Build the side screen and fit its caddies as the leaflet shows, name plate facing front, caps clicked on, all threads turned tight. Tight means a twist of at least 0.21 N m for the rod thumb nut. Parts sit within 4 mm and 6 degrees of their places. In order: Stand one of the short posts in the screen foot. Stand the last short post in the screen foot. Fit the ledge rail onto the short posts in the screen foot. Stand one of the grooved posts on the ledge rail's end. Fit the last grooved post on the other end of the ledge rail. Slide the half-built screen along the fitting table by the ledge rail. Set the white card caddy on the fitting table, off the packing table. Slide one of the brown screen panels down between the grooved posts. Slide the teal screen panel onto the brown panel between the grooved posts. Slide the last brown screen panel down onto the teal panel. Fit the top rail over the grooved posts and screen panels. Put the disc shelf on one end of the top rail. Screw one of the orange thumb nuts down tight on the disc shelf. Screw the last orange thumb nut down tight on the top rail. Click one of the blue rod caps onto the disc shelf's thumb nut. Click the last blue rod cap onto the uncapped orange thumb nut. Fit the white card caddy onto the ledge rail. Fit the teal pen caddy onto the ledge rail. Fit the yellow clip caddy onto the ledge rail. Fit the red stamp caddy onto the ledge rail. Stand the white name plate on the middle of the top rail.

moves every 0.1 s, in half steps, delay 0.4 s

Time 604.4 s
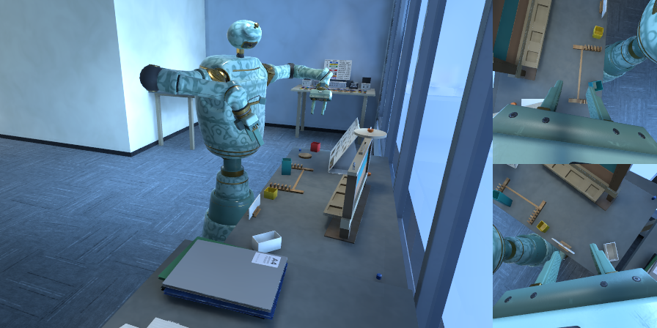C520 R515590561543588522545500411056e420530551 L600590700482589457409502542046e571541783

hold
B500501503
B501505513
B502511528
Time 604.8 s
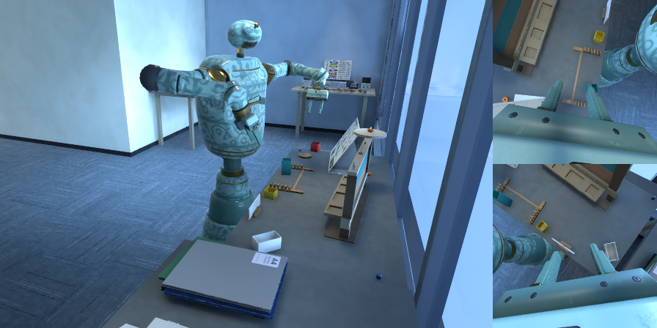C520 R515590560543588522545500411056e420530551 L597590702483588455406500535046e566537786

B502517542
B502522554
B503525563
B503528570
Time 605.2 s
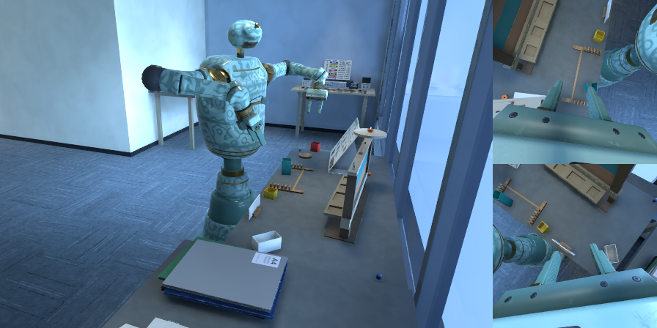C520 R519590562542588523547500412056e423530551 L597590705485588455406500533046e565538788

B503529575
B503530575
B503529572
B503526566
